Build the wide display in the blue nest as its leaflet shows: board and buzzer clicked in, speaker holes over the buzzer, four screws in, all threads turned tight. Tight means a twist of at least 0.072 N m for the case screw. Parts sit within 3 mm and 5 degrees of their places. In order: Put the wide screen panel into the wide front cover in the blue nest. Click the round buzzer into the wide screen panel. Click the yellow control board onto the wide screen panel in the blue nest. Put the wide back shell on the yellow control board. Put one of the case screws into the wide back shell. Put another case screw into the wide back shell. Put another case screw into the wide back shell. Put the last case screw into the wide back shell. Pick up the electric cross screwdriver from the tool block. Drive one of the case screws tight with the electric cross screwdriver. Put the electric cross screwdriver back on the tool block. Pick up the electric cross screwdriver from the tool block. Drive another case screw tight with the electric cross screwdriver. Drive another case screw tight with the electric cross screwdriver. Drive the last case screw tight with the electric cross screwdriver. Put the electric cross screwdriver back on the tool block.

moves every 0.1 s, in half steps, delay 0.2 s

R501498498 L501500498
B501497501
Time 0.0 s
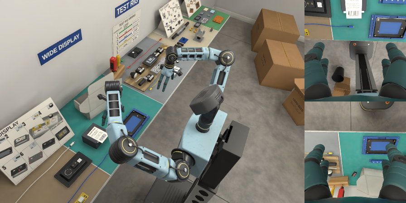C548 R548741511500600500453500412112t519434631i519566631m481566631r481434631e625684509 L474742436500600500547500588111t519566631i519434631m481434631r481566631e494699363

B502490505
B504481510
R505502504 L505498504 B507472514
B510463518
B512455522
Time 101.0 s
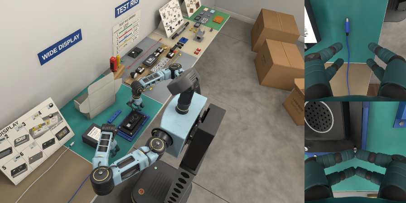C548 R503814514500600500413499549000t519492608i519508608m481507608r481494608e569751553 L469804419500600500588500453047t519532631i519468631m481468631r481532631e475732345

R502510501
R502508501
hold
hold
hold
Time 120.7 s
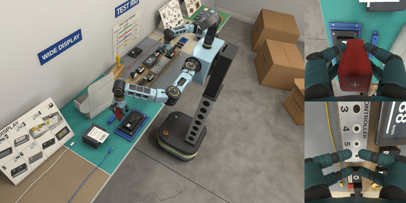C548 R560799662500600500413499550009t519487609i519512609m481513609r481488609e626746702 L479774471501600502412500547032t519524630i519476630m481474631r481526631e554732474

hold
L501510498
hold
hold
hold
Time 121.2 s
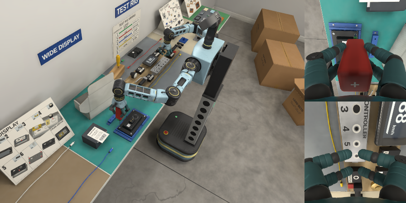C548 R560799662500600500413499550009t519487609i519512609m481513609r481488609e626746702 L479774471501600502412500547032t519524630i519476630m481474631r481526631e554732474

hold
L503510499t499476492m501541477r501459478
hold
hold
hold
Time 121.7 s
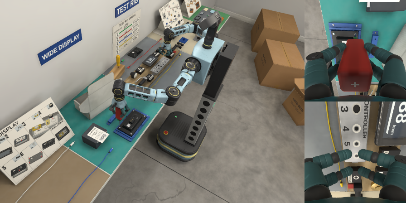C548 R560799662500600500413499550009t519487609i519512609m481513609r481488609e626746702 L479774471501600502412500547032t519524630i519476630m481474631r481526631e553732474

L501510496
hold
hold
hold
hold
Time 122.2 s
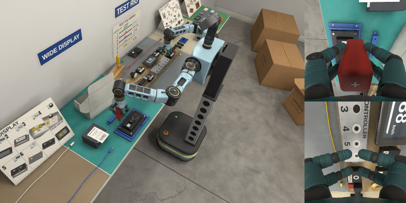C548 R560799662499600500413499550009t519487609i519512609m481513609r481488609e626746702 L479775471501600502412500547032t519524630i519476630m481475630r481526631e554732474

hold
hold
hold
L503508499
hold
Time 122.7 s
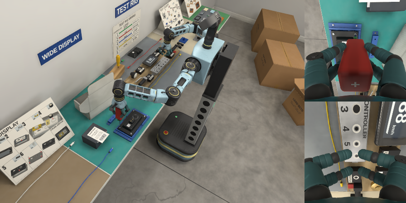C548 R560799662500600500413499550009t519487609i519512609m481513609r481488609e626746702 L479775471501600502412500547032t519524630i519476630m481475630r481526631e554732474

hold
hold
hold
hold
hold
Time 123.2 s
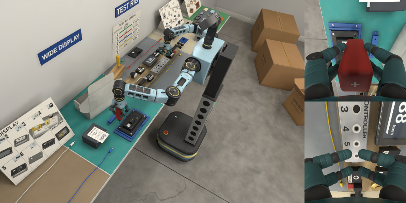C548 R560798662500600500413499550009t519487609i519512609m481513609r481488609e626746702 L479775471501600502412500547032t519524630i519476630m481475630r481526631e554732473

hold
hold
hold
hold
hold
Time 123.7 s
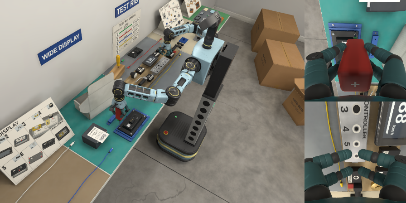C548 R560798662500600500413499550009t519487609i519512609m481513609r481488609e626746702 L479775471501600502412500547032t519524630i519476630m481475630r481526631e554732473

hold
hold
hold
hold
hold
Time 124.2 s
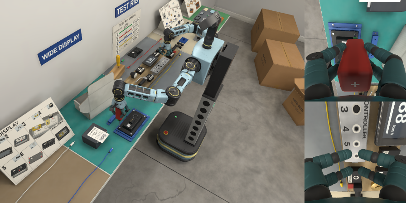C548 R560799662500600500413499550009t519487609i519512609m481513609r481488609e626746702 L479775471501600502411500546031t519524630i519476630m481475630r481526631e554732473

L503504499501500498500
L503504499501496498500
L503502499500490500500
L503500499498486499500
L503498499498484499500
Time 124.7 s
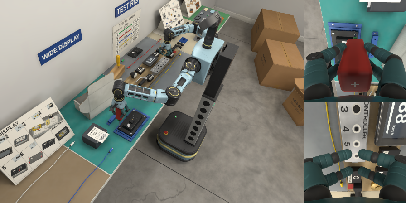C548 R560799662500600500413499550009t519487609i519512609m481513609r481488609e626746702 L479775471501600502411500545031t519524630i519476630m481475630r481526631e554732474

L504494499501486498500
L504488499500490500500
L507480498500494500500
L517470493500500500500i501538480r501458476
L532464487500506500500
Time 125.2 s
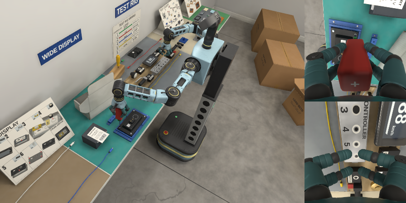C548 R560799662500600501413499550009t519487609i519512609m481513609r481488609e626746702 L479775471501600502406501534031t519524630i519476630m481475630r481526631e554732473

L557464475500514500500e538508481
L579468461499520497500i501538480r501459477
L594478452499524497500
L597488450497524495500t499479493i501540479r501460479e572498480
Re498500499 L582498456497518491500i501541478m501543476e556488485
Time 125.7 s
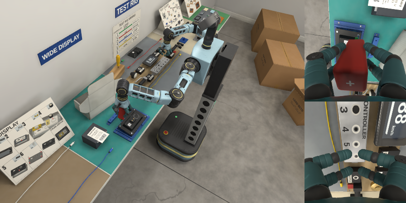C548 R560799662500600500413500550009t519487609i519512609m481513609r481488609e626746702 L485769467499600503407498538031t519522630i519475631m481474631r481525630e560733470

L561504468496514488500t499481494i501541477m501543475r501462482e534486493
L539508479e509486499
Lt499477490i500539478m500541477r500461483
hold
hold
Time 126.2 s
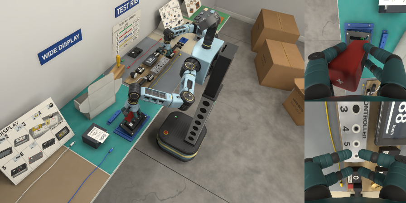C548 R560799662500600500413500550009t519487609i519512609m481513609r481488609e626746702 L497767461494600505412492548029t519521629i519477631m481474632r481526627e574732467

hold
hold
L512506496i500537479m500541478
L509506497e473484506
L504508499e468480506
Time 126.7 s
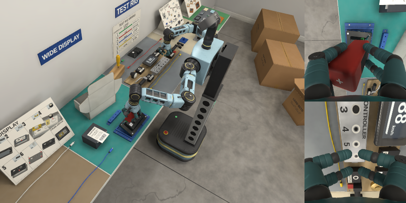C548 R560799662500600500413500550009t519487609i519512609m481513609r481488609e626746702 L498767460493600506413491548028t519522629i519477631m481474632r481527627e575732467

L497508503e461478508
L491508508
L486508510
L483508513
L480508514i500534481m500541477
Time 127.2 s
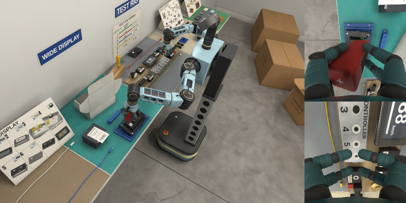C548 R560799662500600500413499550009t519487609i519512609m481513609r481488609e626746702 L495768461495600505413493548026t519521628i519479631m481474632r481526627e573730467

L480508516
L478508516t500478491i500532483r500460483
L478508516
L477506518i500529484r500460482
L475506517
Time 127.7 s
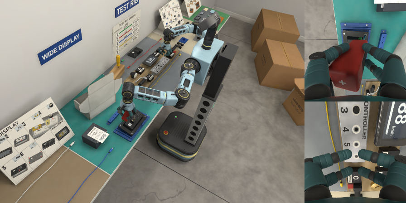C548 R560798662500600501413499549009t519487609i519512609m481513609r481488609e626746702 L490770464499600504413498549022t519520628i519482629m481474632r481526628e567730468

L475508517i500526486r500459480
L475508517
L478508516i500524488r500458478
L480506516
L480506514
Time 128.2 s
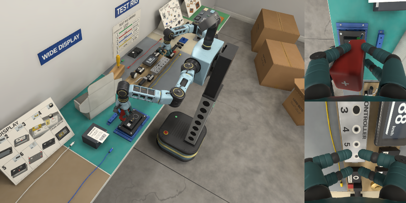C548 R560798662500600501413499550009t519487609i519512609m481513609r481488609e626746702 L485772468502600502413501549017t520518628i519485628m481473631r481526629e560730471

L483506513
L484508511t499482492i500523490
L484510509
L485512508i500521491r500459477
L488510504t499485493i500516493r500459476
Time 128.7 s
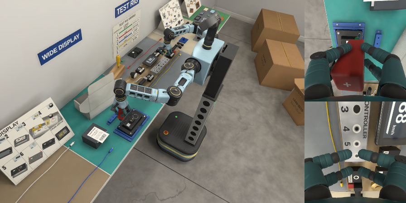C548 R560798662499600500413499550009t519487609i519512609m481513609r481488609e625746702 L482773470503600502413502549012t520516628i519487627m481473631r481525630e555731473

L491512503
hold
hold
Li500514494
hold
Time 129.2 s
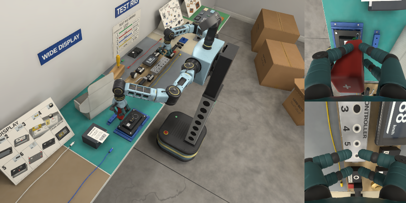C548 R560798662499600500413499550009t519487609i519512609m481513609r481488609e625746702 L480773471503600502412502548007t520513627i519490627m481471630r481523629e553731474

hold
Lt499488495i500513495r500460475
L498508499499502502500
L500506500499498502500
L501504498501496503500
L503500499501494504500i501512496r500460475
L503498497501492504500
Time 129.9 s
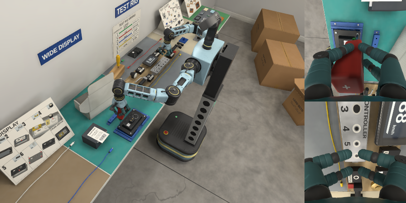C548 R560799662499600500413499550009t519487609i519512609m481513609r481488609e625746702 L480773471503600502411502546006t520513627i519490627m481471630r481523629e553731474

L505498497i501510496r500460474
L504496499501494503500
hold
hold
hold
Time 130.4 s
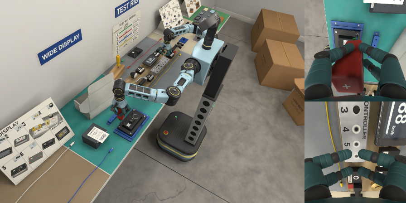C548 R560798662500600501413499550009t519487609i519512609m481513609r481488609e625746702 L480773471503600502409502542006t520513628i519491628m481471630r481523629e554731473

Li501509497m501544479
Li501509497m501544479r501459473
hold
Lm501544479
Lm501544479
L504498499m501544479
Li501509496m501544478
L507498498i501509496m501544478
L507498498i501509496m501544478
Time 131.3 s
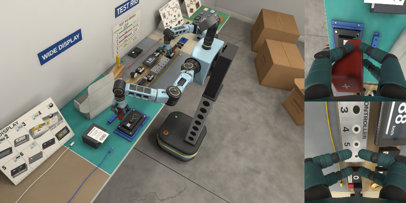C548 R560798662500600500413499550009t519487609i519512609m481513609r481488609e626746702 L480773470503600502409502541006t520513628i519490628m481470631r481522629e555731473

L507498498i501509496m501544478
L507498498i501509496m501544478
Li501509496m501544478
Li501509496m501544478
L504496499i501509496m501544478
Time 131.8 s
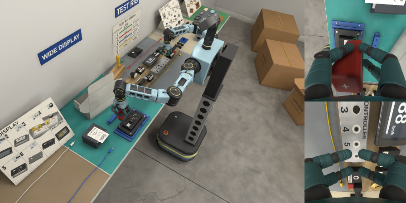C548 R560798662500600500413499550009t519487609i519512609m481513609r481488609e626746702 L481773470502600502409501541006t520513628i519490628m481470631r481522629e556730473

Li501509496m501544478
Lt499488494i501509496m501544478
Li501510496m501544478
Li501510496m501544478
Li501509496m501544478
Li501509496m501544478
Li501510496m501544478
Li501510496m501544478
L501496503i501510496m501544478
Li501510496m501544478
L501494504i501510496m501544478
Li501510496m501544478
L501492503i501510496m501544478
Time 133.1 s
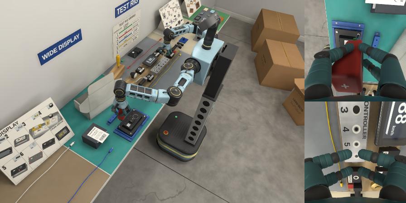C548 R560798662500600500413499550009t519487609i519512609m481513609r481488609e626746702 L481773470502600502409501541006t519513628i519490628m481470631r481522629e556730472

L504490501i501510496m501544478
L504488501i501510496m501544478
L504488501i501509496m501544478
Li501510496m501545478
Li501510496m501545478
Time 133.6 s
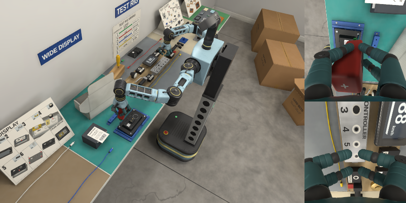C548 R560798662500600500413499550009t519487609i519512609m481513609r481488609e626746702 L481772470502600502409501541006t519513627i519490628m481470631r481522629e556730473

L504494501i501510496m501545478
Li501510496m501545478
Li501510496m501545478
Lt499489495i501510496m501545478
Li501510496m501545478
Li501510496m501545478
L504494501i501510496m501545478
L504490501i501510496m501545478
L504482499i501510496m501545478
L504474499i501510496m501545478
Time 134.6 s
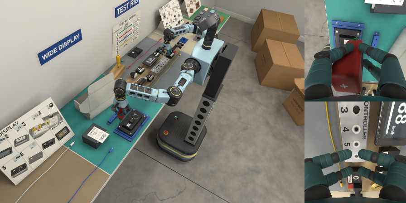C548 R560798662500600500413499550009t519487609i519512609m481513609r481488609e626746702 L481772470502600502409501541006t519513627i519490628m481470631r481522629e556730473

L504468499
L506464500
L506468502
L504472501
L504480501
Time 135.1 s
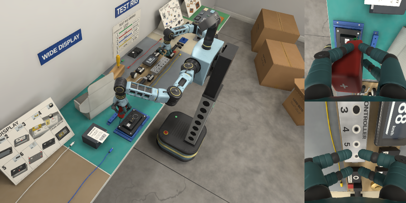C548 R560798662500600501413499550009t519487609i519512609m481513609r481488609e626746702 L481768470502600502409501541006t519513627i519490628m481470631r481522629e555730473

hold
hold
hold
hold
hold
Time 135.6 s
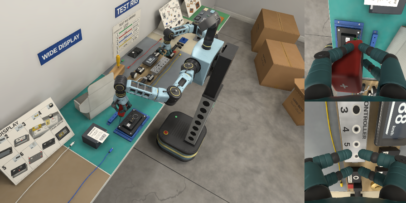C548 R560799662500600500413499550009t519487609i519512609m481513609r481488609e626746702 L482764470502600502409501541006t519513627i519490628m481470631r481522629e554730473

hold
Li501510496m501545478
Li501510496m501545478
Li501510496m501545478
Li501510496m501545478
Li501510496m501545478
Li501510496m501545478
Li501510496m501545478
Li501510496m501545478 B503500500
Li501510496m501545478 B512499502
L503496503i501510496m501545478 B525499504
Li501510496m501545478 B538498505
Li501510496m501545478 B546498506
Li501510496m501545478 B549498507
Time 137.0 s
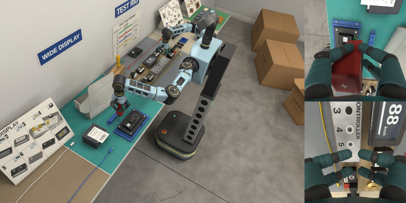C548 R554798665499600501413499549009t519487609i519512609m481513609r481488609e621746705 L478764472501600503408500540006t519513627i519490628m481470631r481522629e551730476

Li501510496m501545478 B548498507
Li501510496m501545478 B543498506
Li501510496m501545478 B534498505
Li501510496m501545478 B522499503
Lt499490496i501510496m501545478
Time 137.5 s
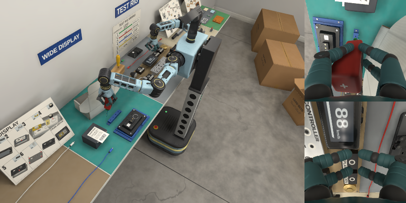C548 R530799677500600500412500547009t519487609i519512609m481513609r481488609e597746718 L458764482502600502408501538006t519513627i519490628m481470631r481522629e532730487

Li501510496m501545478
Lm501545478
Lt499489495m501545478
Lm501545478
Lm501545478
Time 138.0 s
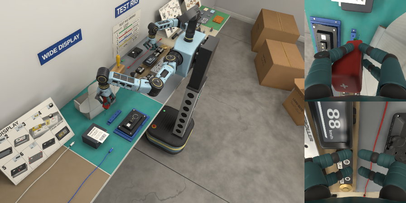C548 R528798678499600501411499546009t519487609i519512609m481513609r481488609e591746720 L456764483501600503407500538007t519513628i519490628m481470631r481522629e529730489

Lm501545478
Lm501545478
Lm501545478
Lm501545477
Lm501545477
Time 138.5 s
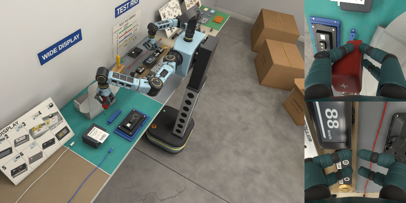C548 R527798678500600501411499547009t519487609i519512609m481513609r481488609e591746720 L456764483502600502407501538007t519513628i519490628m481470631r481522629e528730489

Lm501545477
Lm501545477
Lm501545477
L509496510m501545477
L518496523m501545477
L533496545m501545477
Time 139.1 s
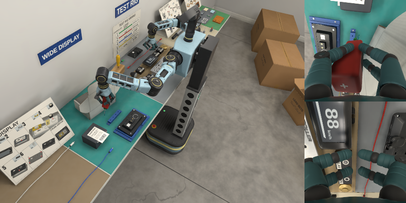C548 R527798678500600500411499547009t519487609i519512609m481513609r481488609e591746720 L455764483502600502407501538007t519513628i519490628m481470631r481522629e528730489

L552494570m501545477
L572494598m501545477
L589496623m501545477
L599496637m501545477e556500485
L603496645m501545477
